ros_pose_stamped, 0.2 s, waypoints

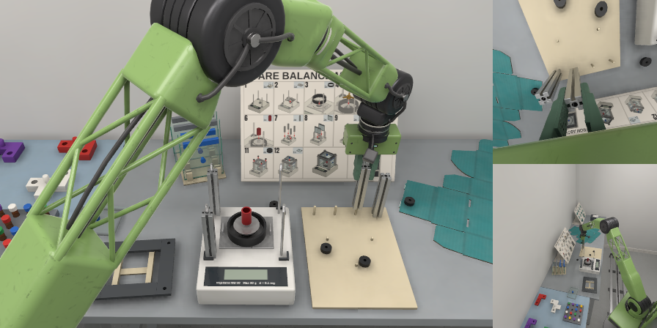R 928 -240 130, 0 0 -100, -55 84 0, 22. Base. Camera 141 -451 814, 64 44 -64, 56 -83 -1
pose: {position: {x: 0.9281, y: -0.2404, z: 0.1304}, orientation: {x: -0.287, y: 0.958, z: 0.002, w: 0.001}}
gripper: {position: 0.0216}
base: {forward: 0.0000, left: 0.0000, turn_left: 0.000}

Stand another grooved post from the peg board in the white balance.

pose: {position: {x: 0.9172, y: -0.2374, z: 0.1766}, orientation: {x: -0.287, y: 0.958, z: 0.002, w: 0.001}}
gripper: {position: 0.0117}
